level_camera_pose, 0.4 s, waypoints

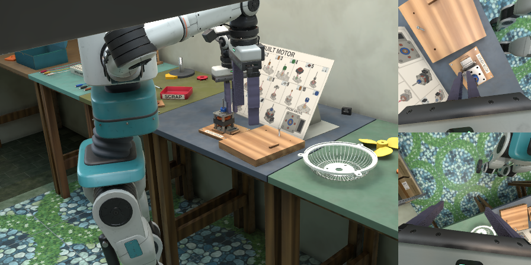R 86 453 1186, 0 100 0, -17 0 99, 128. L 77 678 1792, -1 100 0, -96 -1 -29, 13. Base. Camera 771, -3 39 92, 100 6 0
R521613547500600500483500599128 L519669698499600500404499471013 B500500500

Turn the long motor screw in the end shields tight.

L519669698500600500401500489000
